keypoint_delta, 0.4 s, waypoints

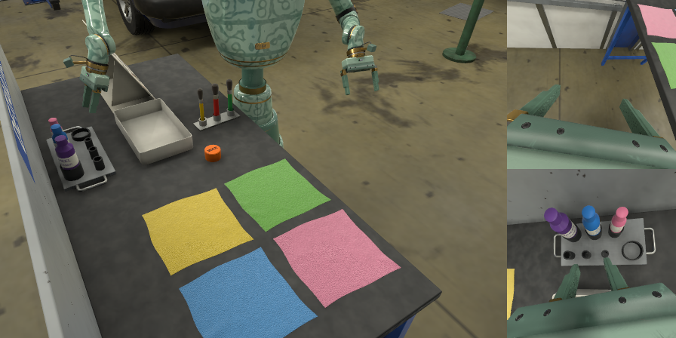R -549 689 1130, -31 89 -32, -67 3 74, 44. L 417 726 1321, 17 77 -62, -96 0 -26, 110. Base. Camera 885, 0 65 76, 100 0 0

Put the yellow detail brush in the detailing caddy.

R602547606542473461510475415 L500500500 B500500500
